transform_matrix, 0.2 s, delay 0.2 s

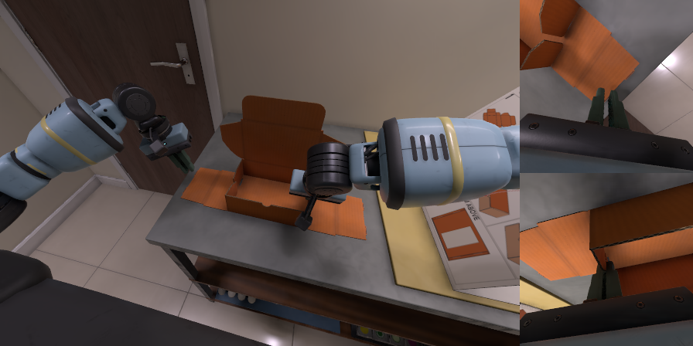R 529 -40 870, 43 -1 -90, 2 100 0, 2. L 538 310 884, 7 -28 -96, -40 87 -28, 8. Base. Head 13 47. Camera 198 18 1287, 66 16 -73, 23 -97 0
right matrix: -0.902 0.019 0.431 0.529 0.017 1.000 -0.009 -0.040 -0.432 -0.001 -0.902 0.870; gripper: 0.002
left matrix: -0.915 -0.397 0.068 0.538 -0.399 0.874 -0.277 0.310 0.050 -0.281 -0.959 0.884; gripper: 0.008
base: 0.000 0.000 0.000
head: 0.232 0.821

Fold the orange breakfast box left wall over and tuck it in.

right matrix: -0.905 0.020 0.426 0.529 0.016 1.000 -0.013 -0.040 -0.426 -0.005 -0.905 0.864; gripper: 0.000
left matrix: -0.947 -0.106 0.303 0.543 -0.133 0.989 -0.068 0.328 -0.292 -0.105 -0.951 0.887; gripper: 0.000
